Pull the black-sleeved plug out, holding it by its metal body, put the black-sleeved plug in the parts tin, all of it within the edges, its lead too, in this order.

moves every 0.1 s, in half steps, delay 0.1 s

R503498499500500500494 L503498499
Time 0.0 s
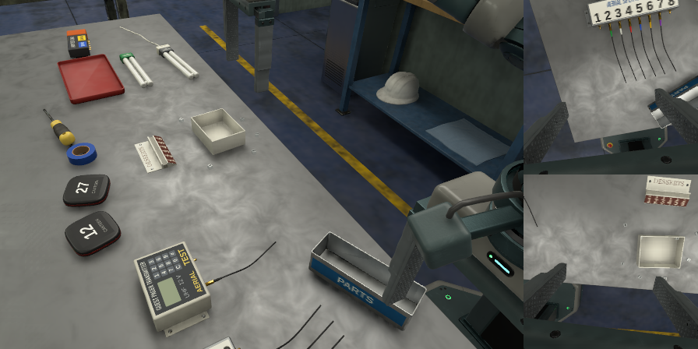C540 R495583419500600500458500591128e548530484 L545589289500600500458500591128e609535234

R502502488
R500512468500500500487
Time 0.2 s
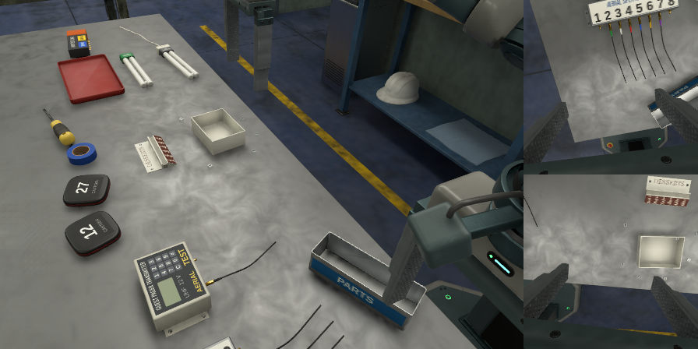C540 R495583419500600500458500591122e548530484 L545589289500600500458500591128e609535235

R499524439
R495538410500498500487
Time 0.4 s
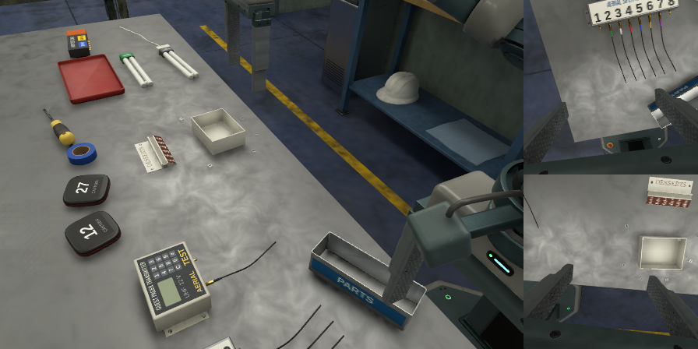C540 R495584415500600500458500591109e547529482 L545589289500600500458500591128e609535235

R494548389
R491554376499496502487e446492407
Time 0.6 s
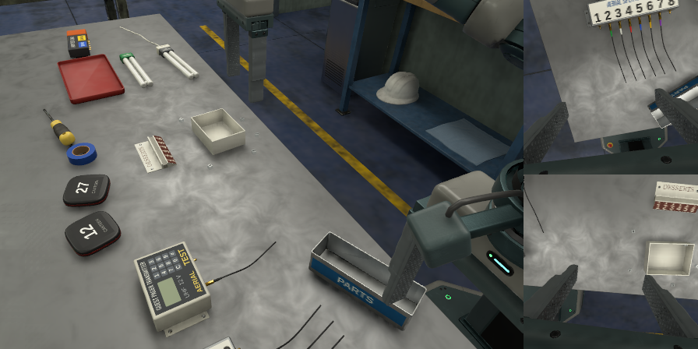C540 R494588408500600500457500590096e543529476 L545589289500600500458500591128e609535235

R491556369e446492399
R492556367499496502486
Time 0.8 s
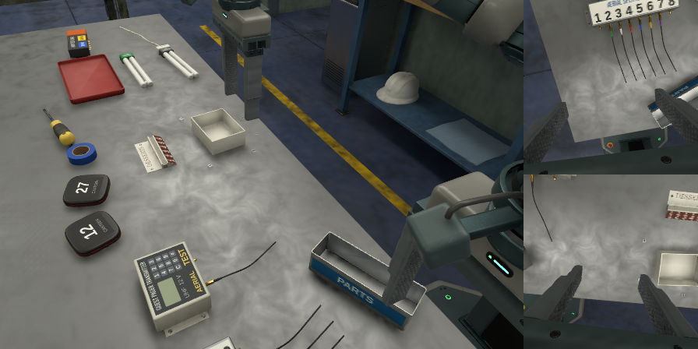C540 R493593398500600500456500590083e539528469 L545589289500600500458500591128e609535235

R492556367
R490558367500498500487
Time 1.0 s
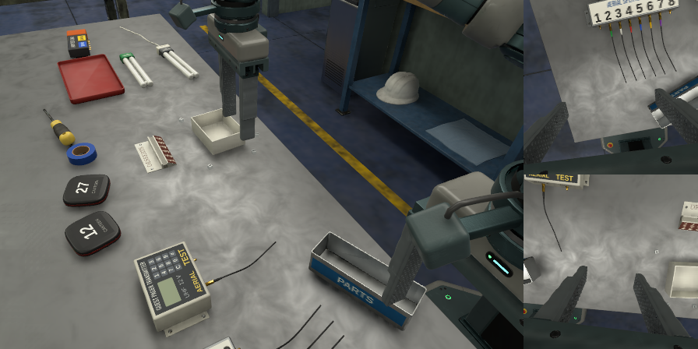C540 R492597388500600501456500590069e535528461 L545589289500600500458500591128e609535235

R490560367498498499500
R491560365497496501487e458518375
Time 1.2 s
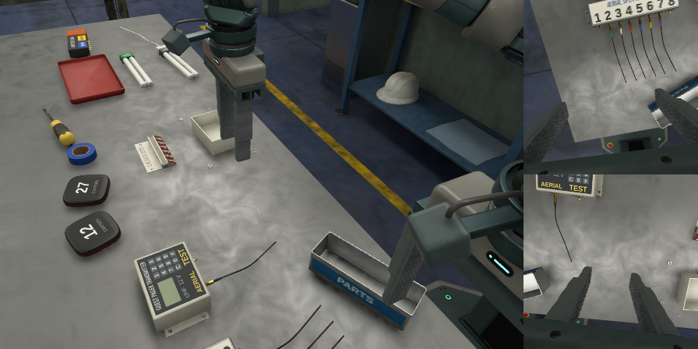C540 R491602377501600501455500589056e531529452 L545589289500600500458500591128e609535235

R490560367
R490560367499496502488
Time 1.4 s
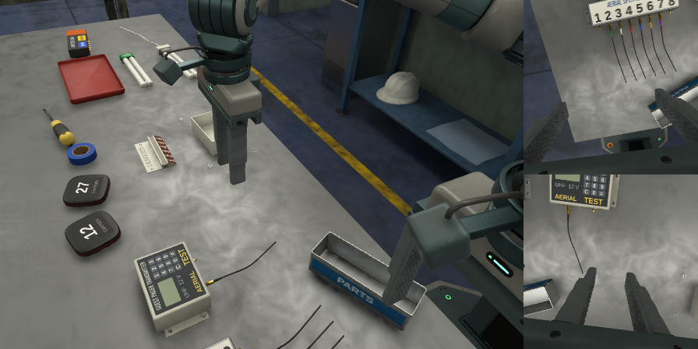C540 R490607367501600500454500589043e528530443 L545589289500600500458500591128e609535235

R490564373
R488574379499498502494
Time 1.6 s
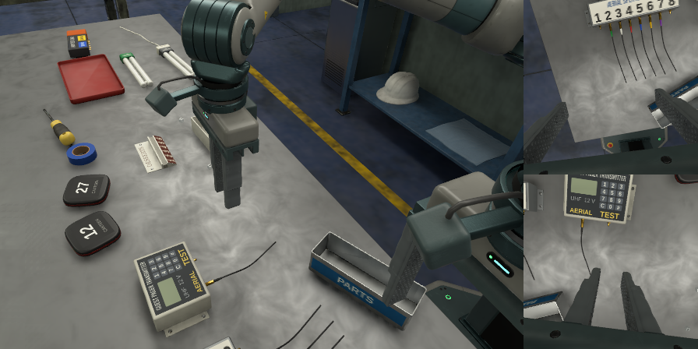C540 R489611357501600501454500589031e526532433 L545589289500600500458500591128e609535235

R487582397
R486586420
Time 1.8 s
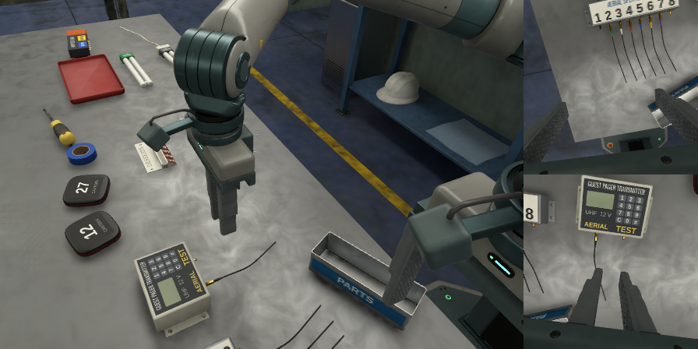C540 R488618348501600501453500588025e524536424 L545589289500600500458500591128e609535235

R486578445
R489564469e494540458
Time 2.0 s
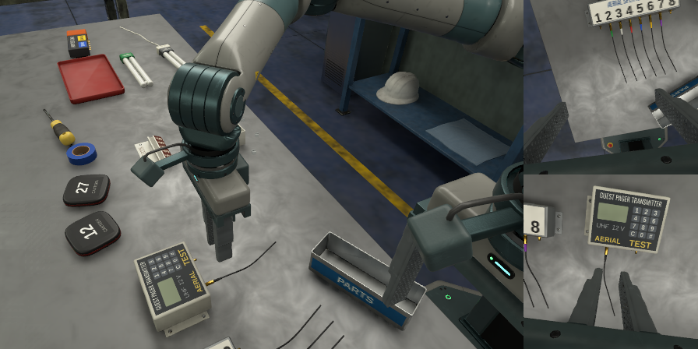C540 R486624343501600501453500588025e523541418 L545589289500600500458500591128e609535235

R492544485e496530473
R497524495e499514485 L504498501
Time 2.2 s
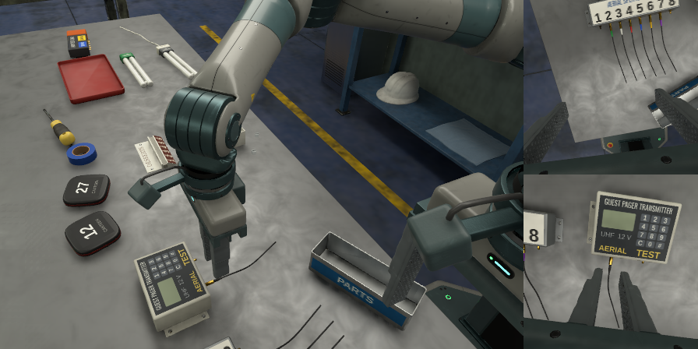C540 R485629341500600501453500588025e523543416 L545589289500600500458500591128e609535235

hold
hold
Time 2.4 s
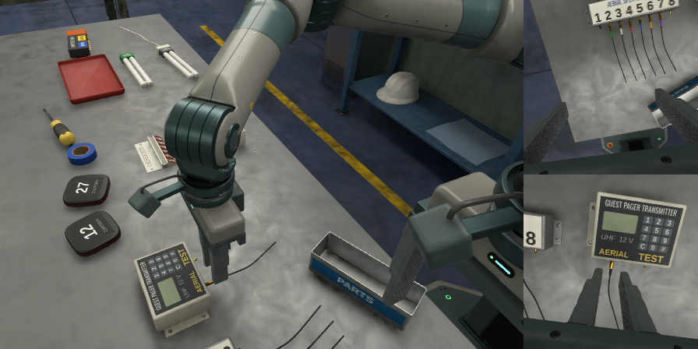C540 R485630341500600500453500588025e523543415 L545589289500600500458500591128e609535235

hold
hold
hold
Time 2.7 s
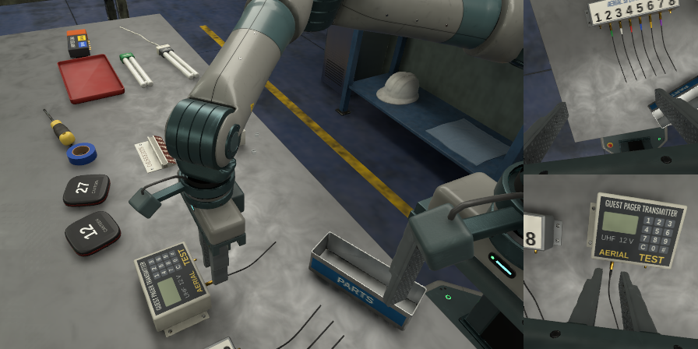C540 R485630341500600500453500588025e523543415 L545589289500600500458500591128e609535234

R502498501500498500500
R503496503
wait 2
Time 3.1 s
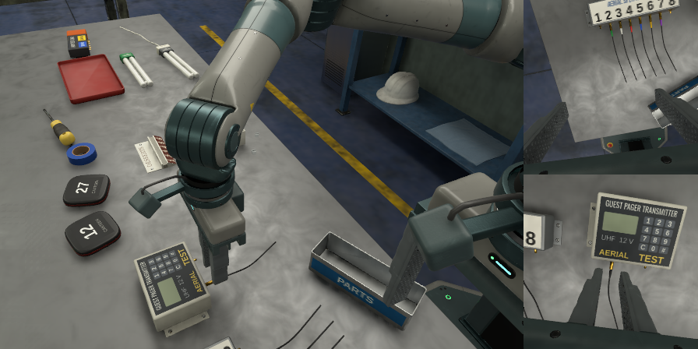C540 R485630341500600500453500588025e523543415 L545589289500600500458500591128e609535234

hold
R502500501
R501510498
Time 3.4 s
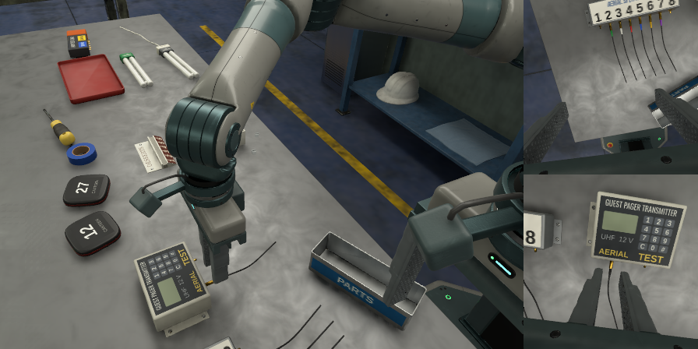C540 R485630341500600500453500588025e523543416 L545589289500600500458500591128e609535235

R497522495
R496532494
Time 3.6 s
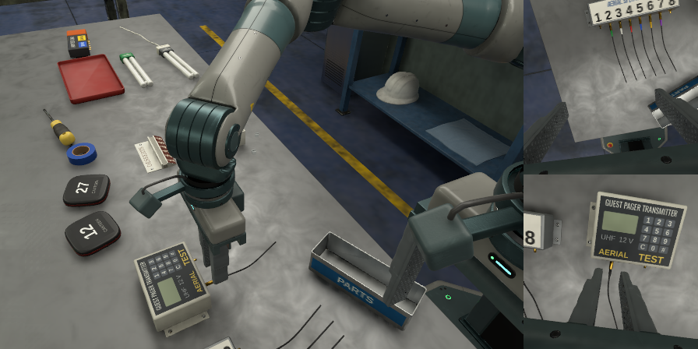C540 R485631341500600500453500588025e523544415 L545589289500600500458500591128e609535235

R495536496
R497532497
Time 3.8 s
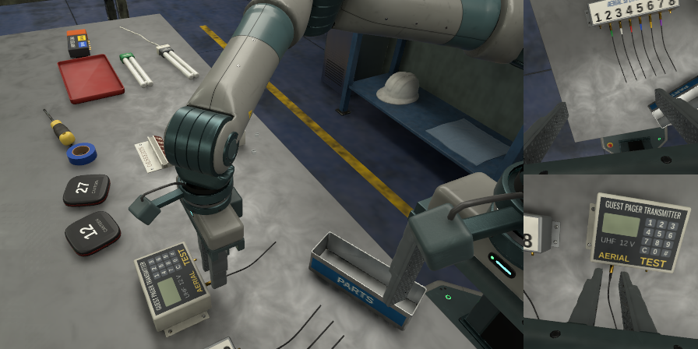C540 R484634340500600500453500588025e522546414 L545589289500600500458500591128e609535235

R500524500
hold
